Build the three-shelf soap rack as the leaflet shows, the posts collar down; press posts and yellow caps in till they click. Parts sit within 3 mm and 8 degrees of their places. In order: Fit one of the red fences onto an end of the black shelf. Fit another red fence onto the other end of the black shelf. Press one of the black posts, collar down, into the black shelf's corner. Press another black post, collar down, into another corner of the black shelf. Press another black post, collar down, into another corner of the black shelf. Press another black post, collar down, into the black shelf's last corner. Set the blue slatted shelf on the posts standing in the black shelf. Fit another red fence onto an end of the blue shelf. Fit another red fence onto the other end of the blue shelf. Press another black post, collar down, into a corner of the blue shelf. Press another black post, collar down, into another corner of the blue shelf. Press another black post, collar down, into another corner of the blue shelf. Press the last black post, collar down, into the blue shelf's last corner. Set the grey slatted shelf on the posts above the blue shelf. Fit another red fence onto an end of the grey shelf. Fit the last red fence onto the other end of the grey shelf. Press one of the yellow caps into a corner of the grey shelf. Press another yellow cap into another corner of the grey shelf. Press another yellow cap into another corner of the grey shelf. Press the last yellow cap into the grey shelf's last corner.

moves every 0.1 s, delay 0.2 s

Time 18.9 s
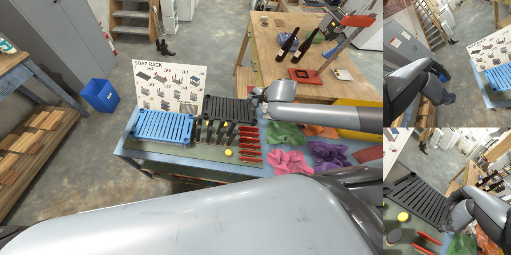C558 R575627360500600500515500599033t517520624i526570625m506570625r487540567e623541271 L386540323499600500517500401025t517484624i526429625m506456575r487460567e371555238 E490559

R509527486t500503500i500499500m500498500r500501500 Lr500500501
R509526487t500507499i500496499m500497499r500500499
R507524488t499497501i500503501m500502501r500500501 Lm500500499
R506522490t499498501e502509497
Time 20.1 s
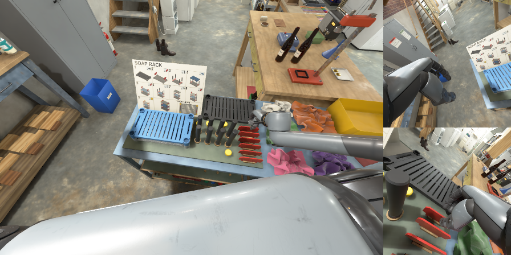C558 R582651350500600500515501599025t517526624i525568625m506568625r487540567e624551267 L386540323499600500517500401020t517479623i526429625m506456575r487460567e371555238 E490559

hold
hold
R501505501t500506500i499494500m500495500
R502511502500500499500
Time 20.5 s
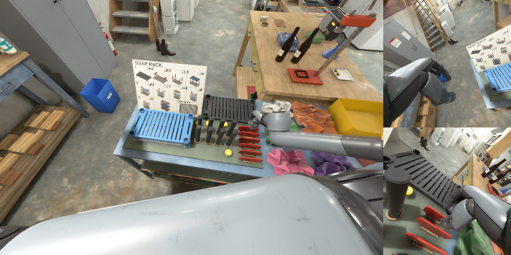C558 R582651350500600500515500599025t517526624i525568625m506568625r487540567e624552267 L386540323499600500517500401020t517479623i526429625m506456575r487460567e371555238 E490559

R502514502t500506500i499494500m500495500
R501515501t500505500i499494500m500495500
R501513500t500505500i499494500m500495500
R500510500t500505500i499494500m500495500
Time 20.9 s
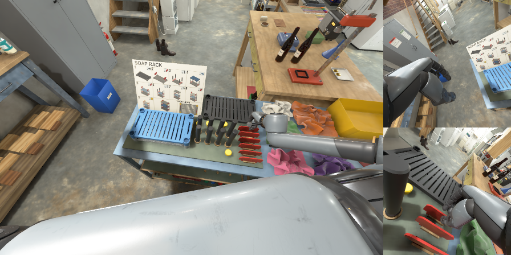C559 R582657351501600499515501599011t517533624i525560625m506561625r487540567e623558267 L386540323499600500517500401020t517479623i526429625m506456575r487460567e371555238 E490559

R500506500t500506500i499493500m500495500
Rt500506500m500495500
Rt500500499i500498499m500495500
R500501500t501509497i499493497m500497498r500500499
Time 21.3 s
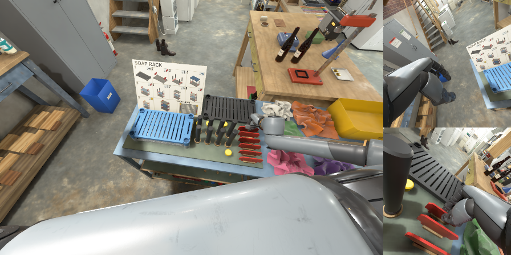C558 R582659351501600500515500599001t516537625i524554626m506555625r487540567e623560267 L386540323499600500517500401020t517479623i526429625m506456575r487460567e371555238 E490559

Rt502517493i499490496m500495496r500500497
Rt503523491i499488495m500493495
R500499500r500500497
R500494499t503520492r500500497
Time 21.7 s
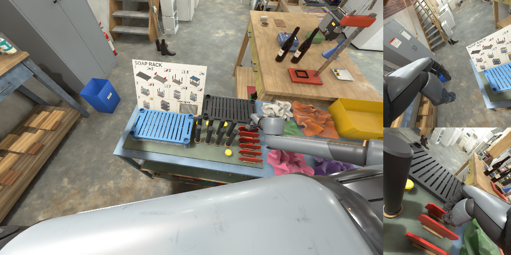C559 R582660351501600499515500599000t516539623i524554625m506554624r487540564e623561267 L386540323499600500517500401020t517479623i526429625m506456575r487460567e371555238 E490559

R500488499r500500497
R500482501r500500497
R500479504500501500500
R500482508500505500500r500501497
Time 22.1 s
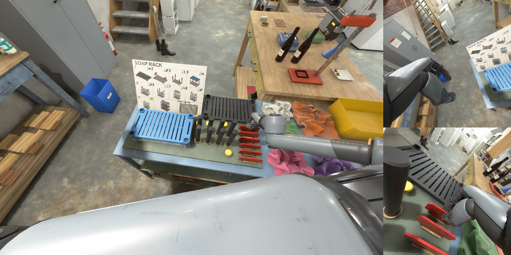C558 R583655351501600500515500599000t516539623i524553625m506554624r487540560e624556267 L386540323499600500517500401020t517479623i526429625m506456575r487460567e371555238 E490559

R501490513500510500500
R501493520501514499500
R501493524501517499500r500501499
R501493525501518499500
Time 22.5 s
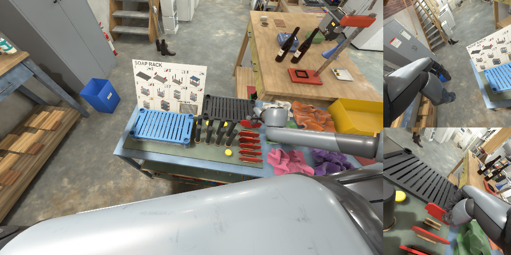C558 R583649358501600500532499595000t516539623i524553625m506554624r487541557e623557270 L386540323499600500517500401020t517479623i526429625m506456575r487460567e371555238 E490559

R502493526501518499500e491520518
R502492525501518499500
R502493523501517499500
R503494521501517499500
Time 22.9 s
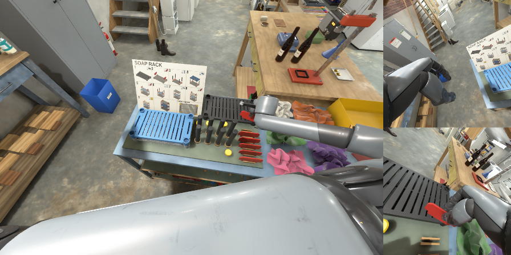C559 R584646368502600501554498584000t516539623i524553625m506554624r487542557e619566277 L386539323499600500517500401020t517479623i526429625m506456575r487460567e371555238 E490559

R505495519501518499500
R506496517501518499500
R506497515501518499500
R507498514501518498500
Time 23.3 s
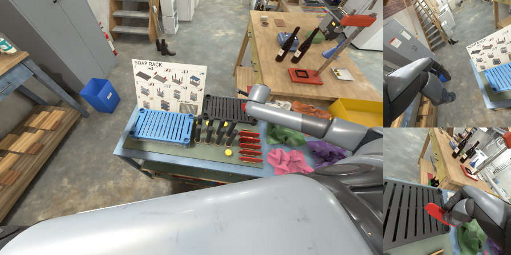C559 R586644377503600501577497564000t516539623i524553625m506554624r487542557e613574284 L386539323499600500517500401020t517479623i526429625m506456575r487460567e371555238 E490559

R507499512501518498500
R508500509501518499500
R510500508501518499500
R511500506501518499500e487505513
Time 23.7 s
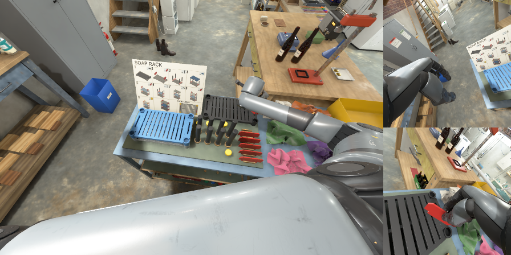C559 R589644382505600501590495544000t516539623i524553625m506554624r487542557e607579291 L386539323499600500517500401020t517479623i526429625m506456575r487460567e371555238 E490559

R511501504501518499500e488504512
R512503503501518499500e487505511
R512503503501517499500
R512502503501517499500
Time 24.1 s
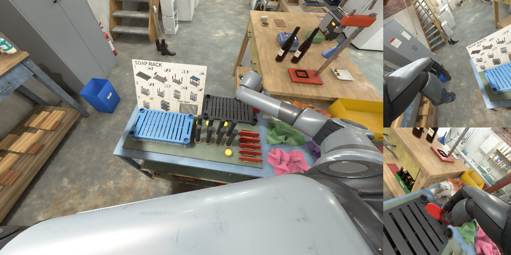C559 R595645384507600501599493514000t516539623i524553625m506554624r487542557e601582296 L386540323499600500517500401020t517479623i526429625m506456575r487460567e371555238 E490559

R511503502500517499500
R509504502500514499500
R506505502501509499500
R503506501501505500500
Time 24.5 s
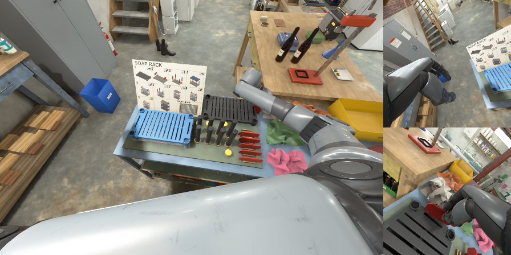C559 R599646385508600500599492491000t516539623i524553625m506554624r487542557e595584301 L386540323499600500517500401020t517479623i526429625m506456575r487460567e371555238 E490559

R501507500500501500500
R500506499
R501504499
hold
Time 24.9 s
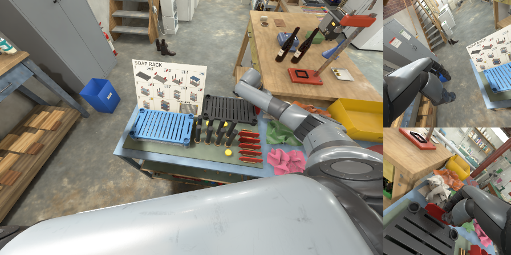C558 R599649385508600500599492489000t516539623i524553625m506554624r487542557e593585301 L386540323499600500517500401020t517479623i526429625m506456575r487460567e371555238 E490559

R500501500t504520492i499487495m500493497r500501499
hold
hold
R499500500501501501500
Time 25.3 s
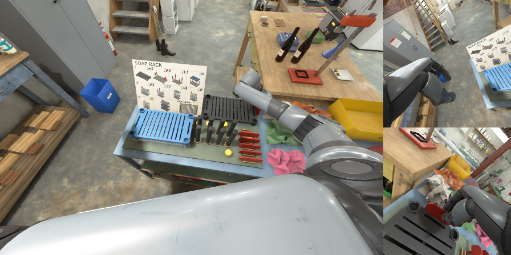C559 R600649385508600500599492489000t516539623i524553625m506555624r486543556e593586301 L386540323499600500517500401020t517479623i526429625m506456575r487460567e371555238 E490559

R499501500501502502500
R499503501500503503500
R499503501500503503500
R499503501501502503500
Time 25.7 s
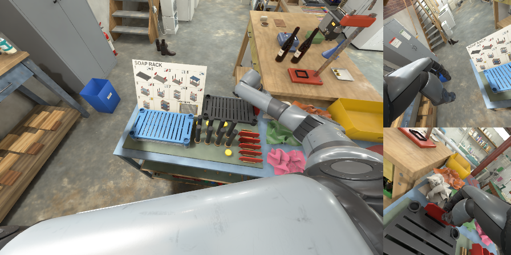C558 R599650385505600500599495486000t516539623i524553625m506555624r486543556e592586302 L386540323499600500517500401020t517479623i526429625m506456575r487460567e371555238 E490559

R500505500501502503500
R500508500
R500510500
R500510500
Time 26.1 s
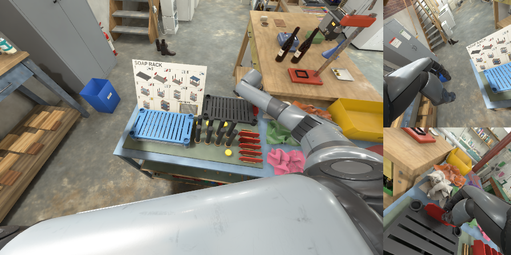C558 R599652386502600501599499483000t516539623i524553625m506555624r486543556e591587302 L386540323499600500517500401020t517479623i526429625m506456575r487460567e371555238 E490559

R500512499
R505507500
R510501499
R511499498
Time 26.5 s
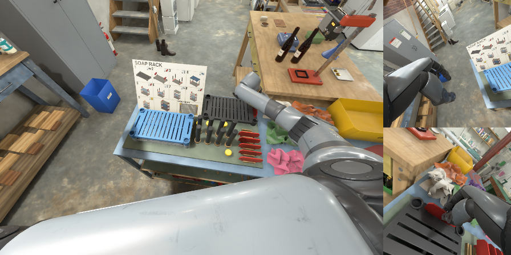C559 R600656385502600501599499483000t516539623i524554625m506555624r486543556e590587301 L386540323499600499517500401020t517479623i526429625m506456575r487460567e371555238 E490559

R511500498
R505500499
R500501500
R498501501
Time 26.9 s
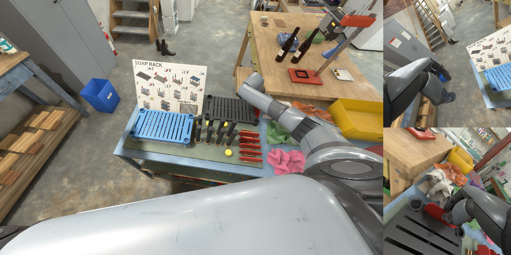C558 R603656385501600501599499483000t516539623i524554625m506555624r486543556e592587301 L386540323499600500517500401020t517479623i526429625m506456575r487460567e371555238 E490559

hold
hold
hold
R500500500t503515495i499490496m500494497
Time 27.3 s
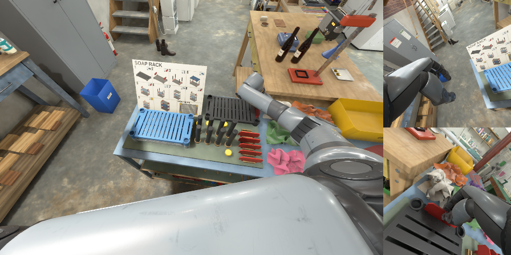C558 R603656385502600501599499483000t516539623i524554625m506555624r486543556e591587301 L386540323499600500517500401020t517479623i526429625m506456575r487460567e371555238 E490559

R500499500t501505499i500497499m500498499
Rt500499500i500501500m500501500
R500498500t500499500i500501500
R500493500t500499500i500502500m500502500
R500487500t500498500i500502500m500502500e507494500
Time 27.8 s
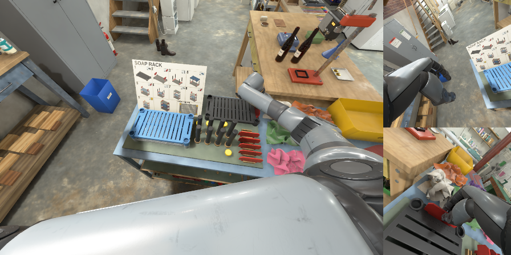C559 R603655385502600501599499483003t516537624i524556626m506556625r486543556e592587301 L386540323499600500517500401020t517479623i526429625m506456575r487460567e371555238 E490559

R500481500t500495500i501506500m500505500r500499502e509491500
R500477500500499500500t500489500i501514500m500510500r500499505
R500483502500494500500t501491500i501511499r500499505
R500492503499489500500i501505499r500499505
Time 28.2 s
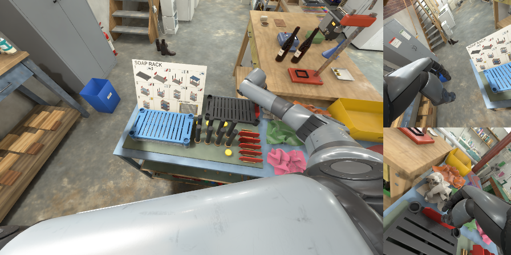C559 R603646385502600502599499485019t516529624i525566626m506564625r487542559e595584301 L386539323499600500517500401020t517479623i526429625m506456575r487460567e371555238 E490559

R499496504499485500500r500499505
R499497504500482500500r500499505
R499497504500481500500
R498496505500481501500
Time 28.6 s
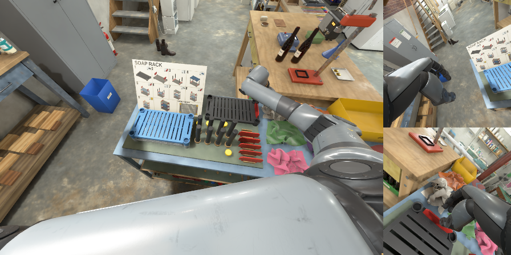C559 R602645387502600501600498505025t517526624i525568625m506567625r487541565e600582298 L386539323499600500517500401020t517479623i526429625m506456575r487460567e371555238 E490559

R498497503500482501500
R497497500500482500500
R496498496500481500500
R495498493500481500500e517487485
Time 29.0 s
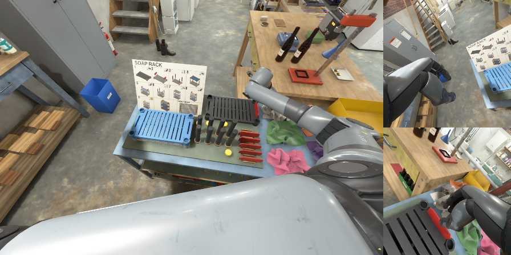C559 R601643388501600501594499533025t517526624i525568625m506567625r487541567e605579293 L386539323499600500517500401020t517479623i526429625m506456575r487460567e371555238 E490559

R494500488500482500500
R493501484500482501500
R492501481500481501500
R491502478500481500500
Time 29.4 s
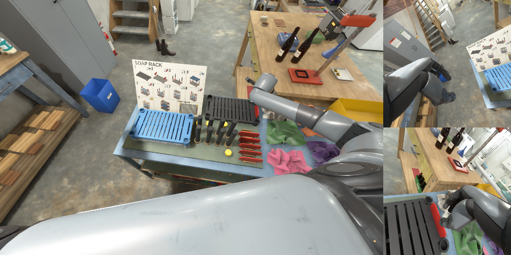C559 R599643383501600501581499559025t517526624i525568625m506567625r487541567e612574286 L386540323499600500517500401020t517479623i526429625m506456575r487460567e371555238 E490559

R490503474499482500500
R489503471499482501500
R487504467500481501500
R486506463500481500500
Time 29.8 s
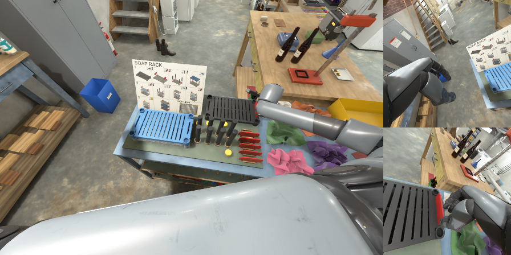C559 R594645372501600501561499579025t517526624i525568625m506567625r487541567e619566276 L386540323499600500517500401020t517479623i526429625m506456575r487460567e371555238 E490559

R485506461499482500500e510470481
R485506460499482501500e507467486
R486506460499482501500e506470487
R487507463499483500500e504475488
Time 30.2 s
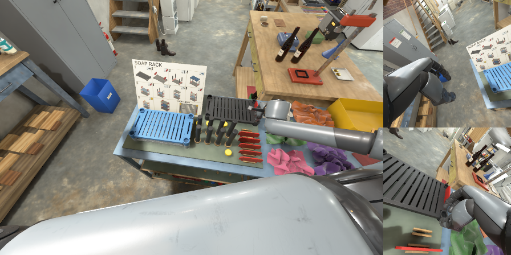C558 R588647355501600501536499593025t517526624i525568625m506567625r487541567e624553268 L386539323499600500517500401020t517479623i526429625m506456575r487460567e371555238 E490559

R490507472499487500500
R494508482500491501500
R497509491500495501500
R500509497
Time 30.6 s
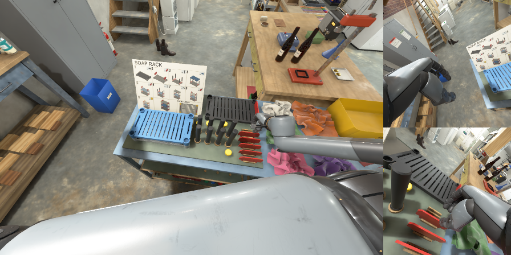C558 R583650342500600500515500599025t517526624i525568625m506567625r487541567e625546264 L386539323499600500517500401020t517479623i526429625m506456575r487460567e371555238 E490559

R500507499
R500504499
hold
R500500500
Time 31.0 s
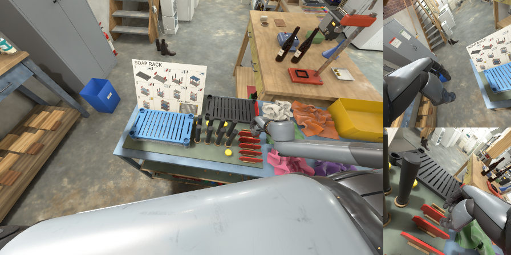C559 R583653341500600500515500599025t517526624i525568625m506567625r487541567e625549263 L386539323499600500517500401020t517479623i526429625m506456575r487460567e371555238 E490559

hold
hold
R500504500t500503500i500497500m500497500
R500508500t500506500i500495500m500495500
R500510500i500495500m500495500
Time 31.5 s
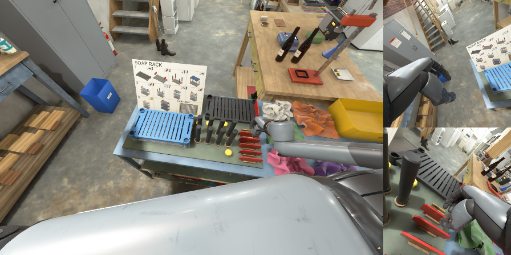C559 R583654341500600500515500599024t517527624i525567625m506567625r487541567e625550263 L386539323499600500517500401020t517479623i526429625m506456575r487460567e371555238 E490559

R500511500t500505500i499494500m500495500
R500510500t500505500i499495500m500495500
R500507500t500505500i499494500m500495500
R500504500t500505500i499494500m500494500
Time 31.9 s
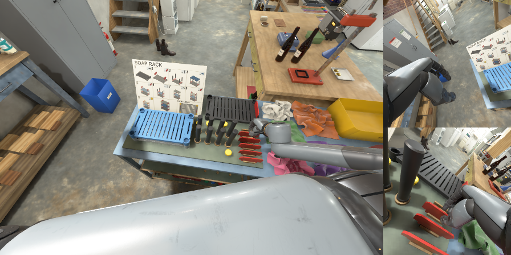C558 R583658342500600500515500599010t517533624i525560625m506560625r487541567e625555262 L386539323499600500517500401020t517479623i526429625m506456575r487460567e371555238 E490559

R500502500t500505500i499494500m500494500
Rt500505500i500495500m500495500
Rt500505498i500497498m500498498
R500501499499500500500t501513495i500494497m500496497r500500498
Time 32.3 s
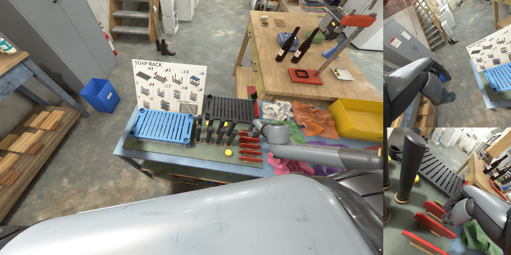C558 R583659342500600500515500599001t517537625i524554626m506554626r487541567e625557262 L386539323499600500517500401020t517479623i526429625m506456575r487460567e371555238 E490559

Rt502520492i499491496m500492495r500500497
Rt503519492i499490496r500500497
R500499500t503519493i499489496m500491496r500500497
R500494500r500500497
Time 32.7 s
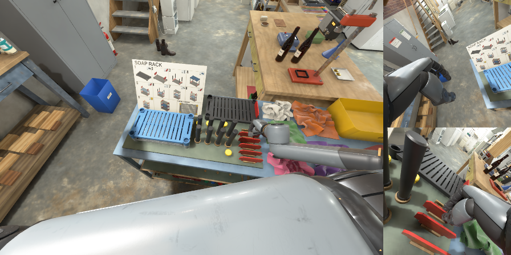C559 R583659341500600499515501599000t517539623i524554625m506554624r487541563e625556262 L386539323499600500517500401020t517479623i526429625m506456575r487460567e371555238 E490559

R500487501r500500497
R499479502m500491495r500500497
R497474505500499500500
R495480510500495500500r500501497
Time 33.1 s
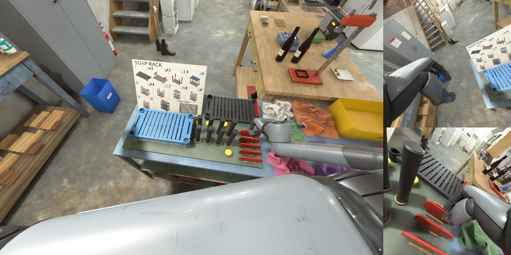C558 R582653342500600499515501599000t517539623i524554625m506554624r487541560e625551263 L386539323499600500517500401020t517479623i526429625m506456575r487460567e371555238 E490559

R493489515500489500500
R490493523500485500500
R487494528500483501500t503519492r500501499
R485493531501482501500
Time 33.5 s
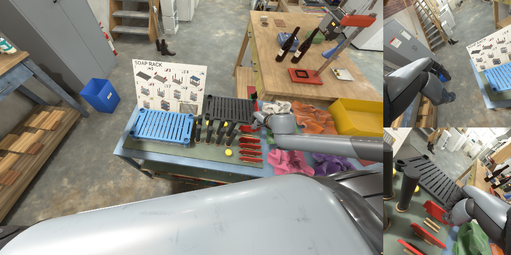C558 R580648349500600499500501600000t517539623i524554625m506554624r487542557e624548266 L386539323499600500517500401020t517479623i526429625m506456575r487460567e371555238 E490559

R484493531501481501500
R483493530500481501500
R483494529501481500500
R481495528501482500500
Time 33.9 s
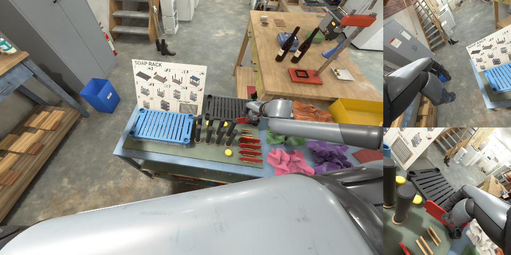C558 R572645362498600500472500596000t517539623i524554625m506554624r486542557e622551274 L386539323499600500517500401020t517479623i526429625m506456575r487460567e371555238 E490559

R480496527500482500500
R479496525500481500500
R478497523501481501500
R478498521501481501500
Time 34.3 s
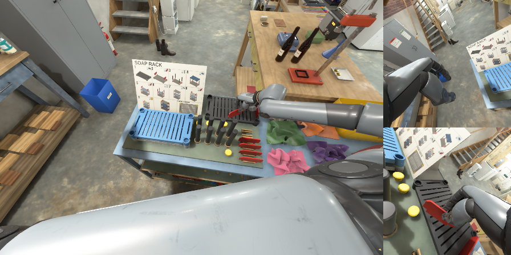C559 R562643376498600500443499582000t517539623i524554625m506554624r486542557e617553286 L386539323499600500517500401020t517479623i526429625m506456575r487460567e371555238 E490559

R478499520501481500500
R476500519500481500500
R474501518500481501500
R473501516501482501500
